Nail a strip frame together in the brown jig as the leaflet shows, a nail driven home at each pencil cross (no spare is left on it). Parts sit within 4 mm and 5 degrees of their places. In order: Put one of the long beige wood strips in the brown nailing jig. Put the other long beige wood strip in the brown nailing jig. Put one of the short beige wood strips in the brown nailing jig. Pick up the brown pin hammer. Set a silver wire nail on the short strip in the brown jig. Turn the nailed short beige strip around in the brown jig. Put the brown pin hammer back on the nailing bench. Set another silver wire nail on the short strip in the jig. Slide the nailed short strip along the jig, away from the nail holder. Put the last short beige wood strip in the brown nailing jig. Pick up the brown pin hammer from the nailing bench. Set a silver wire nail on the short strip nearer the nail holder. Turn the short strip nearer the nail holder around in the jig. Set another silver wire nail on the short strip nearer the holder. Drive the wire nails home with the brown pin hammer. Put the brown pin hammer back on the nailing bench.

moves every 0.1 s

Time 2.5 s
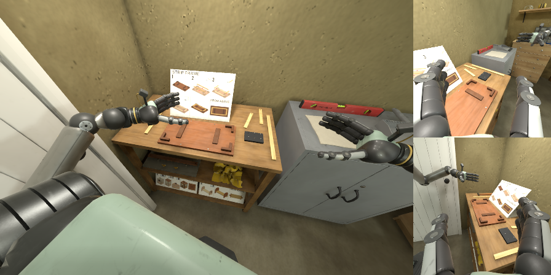C547 R597574320413507549547483586126t500425645i523574647m500574647r477574647e639586212 L477578362593506535535506406126t500576645i523426647m500426647r477426647e383600269 E525547

R500499499 L500499499
R500496499 L500496499
R499490499e500491501 L499490499e500491501
R499482498e500482501 L499481499e500482501
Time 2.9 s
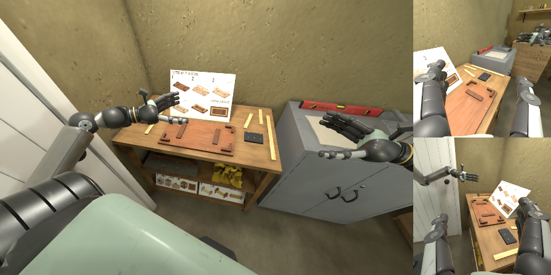C547 R597573320413507549547483587126t500425645i523574647m500574647r477574647e639587212 L477578362593506535535506406126t500576645i523426647m500426647r477426647e383601269 E525547

R500475498e500477501 L499475498e500477501
R500474498e500478502 L500475498e500478502
R500475499e500478502 L500476499e500478503
R499478499e500479501 L500478499e500478502
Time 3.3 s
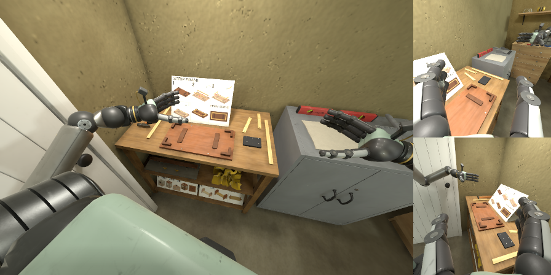C547 R597572320413507549547483586126t500425645i523574647m500574647r477574647e639587212 L477577362593506535535506406126t500576645i523426647m500426647r477426647e383601270 E525547

R500483499e500480500 L500482499e500479499
R500491499e499486500 L500491499e500485498
L499497499
hold
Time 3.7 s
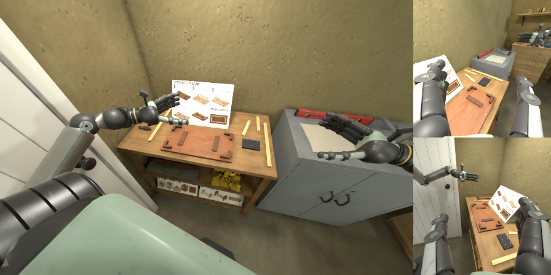C547 R597574321413507549547483586126t500425645i523574647m500574647r477574647e639586212 L477579362593506535535506406126t500576645i523426647m500426647r477426647e383600269 E525547

hold
hold
R499499498
L500499498
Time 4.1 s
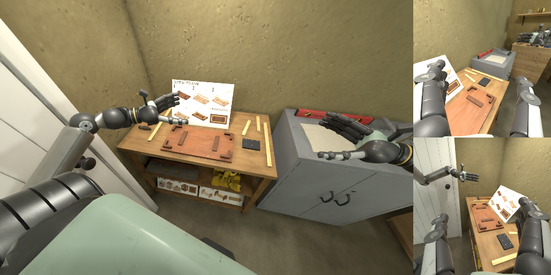C547 R597574320413507549547483587126t500425645i523574647m500574647r477574647e639586212 L477578362593506535535506406126t500576645i523426647m500426647r477426647e383600269 E525547

L501500499501500500500
L503501500503501501500
L504501500504501501500e503503505
L506502500505502501500e505505506
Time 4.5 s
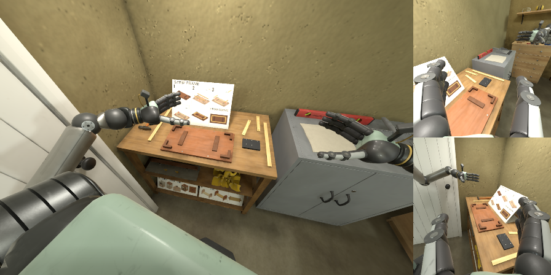C547 R597574320413507549547483586126t500425645i523574647m500574647r477574647e639586212 L479579362594506534533510406126t500576645i523426647m500426647r477426647e384601270 E525547

L508502500507502501500e505505507
L509502501509502502500e505505508
L511504501510503502500e507506509
L514504501511503502500e508506511
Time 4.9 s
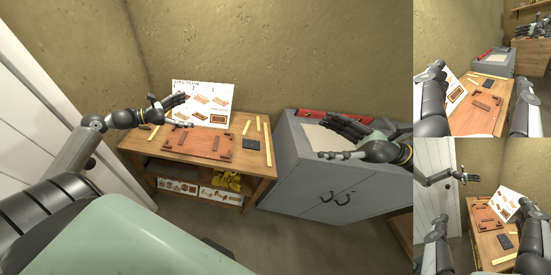C547 R597574320413507549547483586126t500425645i523574647m500574647r477574647e639586212 L483581363595504531529524407126t500576645i523426647m500426647r477426647e386603273 E525547

L516505501513503503500e508506512
L518505500514504503500e509506514
L520505500516505503500e511506515
L522506500518505504500e512506516
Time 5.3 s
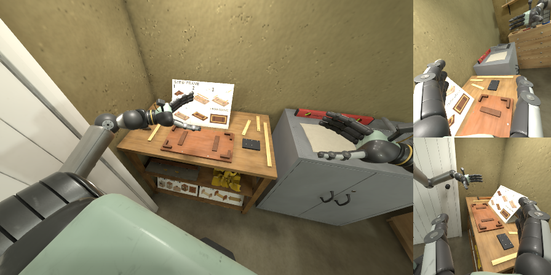C547 R597574320413507549547483586126t500425645i523574647m500574647r477574647e639586212 L492583363597502526522545414126t500576645i523426647m500426647r477426647e390606278 E525547

L525506499519506504500e513506518
L527506498520506504500e514506519
L529506497522506504500e515505520
L531505496523507504500e516504521
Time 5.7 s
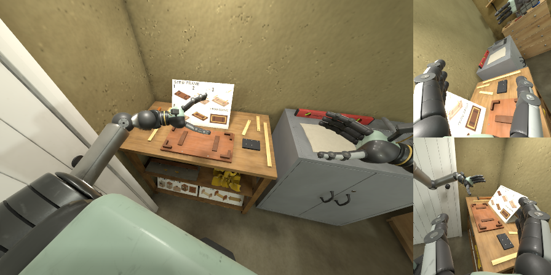C547 R597574320413507549547483586126t500425645i523574647m500574647r477574647e639586212 L504586363599502517511571431126t500576645i523426647m500426647r477426647e396608286 E525547

L533505495525508504500e517503523
L534506494526508504500e518502524
L535506492528508504500e519501525
L537506490529509504500e519499525
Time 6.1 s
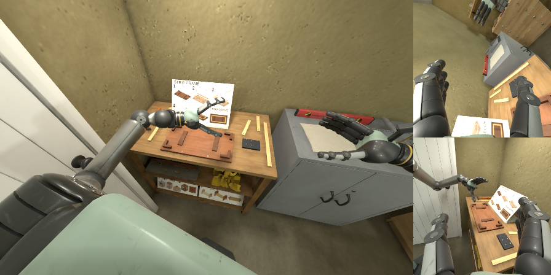C547 R597574320413507549547483586126t500425645i523574647m500574647r477574647e639586212 L520589360600503506499593464126t500576645i523426647m500426647r477426647e403609296 E525547

L537506489530510504500e520496526
L536506488532511503500e521495526
L536507487533511503500
L535508486534512503500
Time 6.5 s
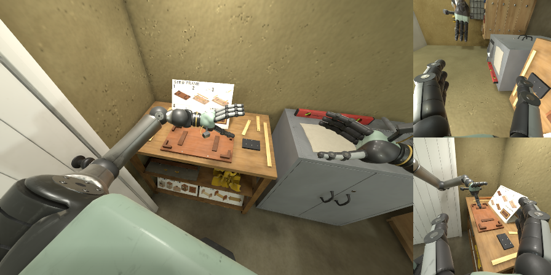C547 R597574320413507549547483586126t500425645i523574647m500574647r477574647e639586211 L536592355599509492492599512126t500576645i523426647m500426647r477426647e412608307 E525547

L534509484535513503500
L532510484535513502500
L531511484536514502500e521485525
L528512485537515502500e520481526
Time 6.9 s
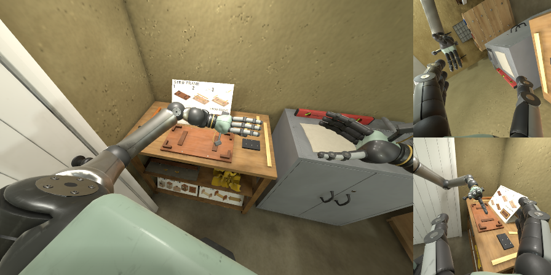C547 R597574320413507549547483586126t500425645i523574647m500574647r477574647e639586211 L551598348596520479497579562126t500576645i523426647m500426647r477426647e421602317 E525547

L524514487537515501500e519480524
L521515488537516501500e520479523
L517516490536517502500e520478522
L514517492536518502500e519476521
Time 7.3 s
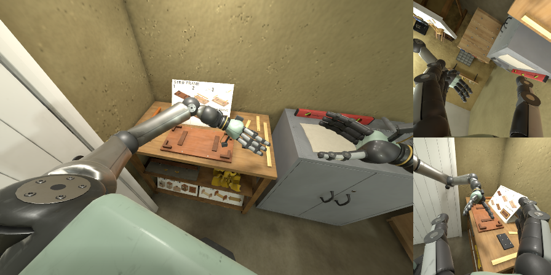C547 R597574320413507549547483586126t500425645i523574647m500574647r477574647e639586211 L560605343589536472516535593126t500576645i523426647m500426647r477426647e429593327 E525547

L510518495536519501500e518475519
L507518497535520501500e517473518
L504519498534521503500e518472517
L501520497533523504500e520471516
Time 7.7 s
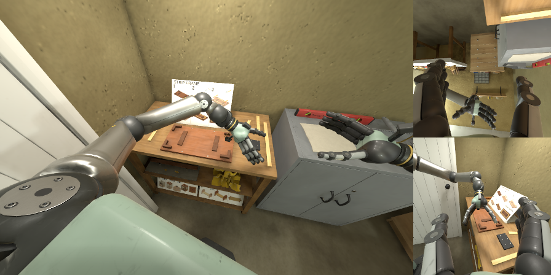C547 R597574320413507549547483586126t500425645i523574647m500574647r477574647e639586211 L563614342578554469544487589126t500576645i523426647m500426647r477426647e435582334 E525547

L497522495531525506500e522468515
L492523494528526508500e522467513
L487521496525526509500e521466511
L482519500523525510500e520466509
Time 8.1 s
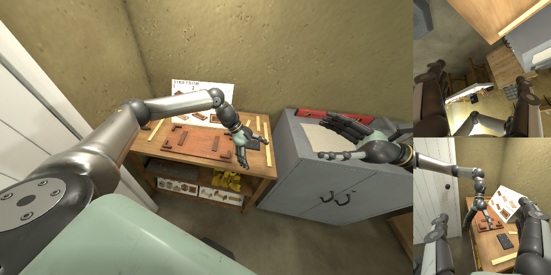C547 R597574320413507549547483586126t500425645i523574647m500574647r477574647e639586211 L558624341558575469576464554126t500576645i523426647m500426647r477426647e443569340 E525547

L478516505521524510500e519468507
L476513509519522510500e517470505
L474511513518521511500e518470504
L473507517516520511500e517469502
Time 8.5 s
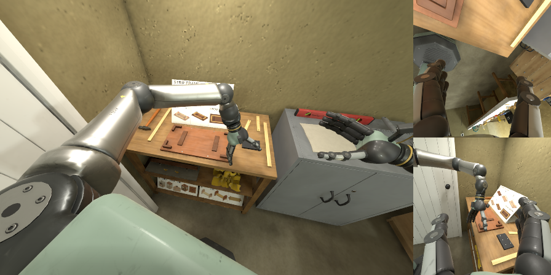C547 R597574320413507549547483586126t500425645i523574647m500574647r477574647e639586211 L548631346536590477593467516126t500576645i523426647m500426647r477426647e450556342 E525547

L472503519514518511500e515470501
L471501520513517510500e512475499
L473498520511515510500e511477499
L474496520510513510500e512477498
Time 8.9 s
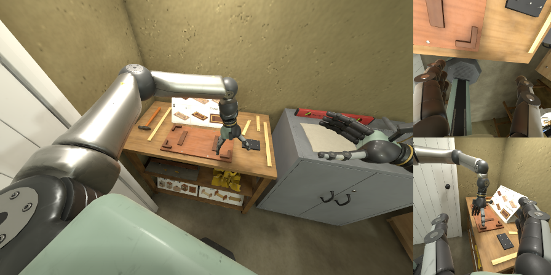C547 R597574320413507549547483586126t500425645i523574647m500574647r477574647e639586211 L536631355517598487597481488126t500576645i523426647m500426647r477426647e454544342 E525547

L476494519509511509500e508480498
L478494516507510508500e506484498
L480494515506508507500e506486498
L483494513505507506500e506488498
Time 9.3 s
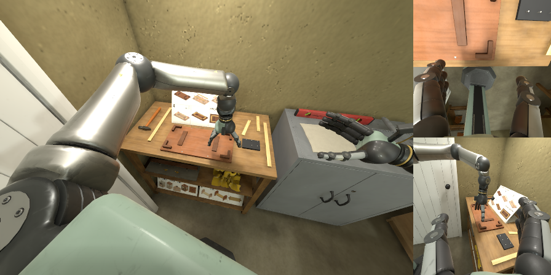C547 R597574320413507549547483586126t500425645i523574647m500574647r477574647e639586211 L527629363505600496596494473126t500576645i523426647m500426647r477426647e456536341 E525547

L486494510504505505500e506490498
L489495507503504504500e505492498
L492497504e504496499
L496498502501501501500
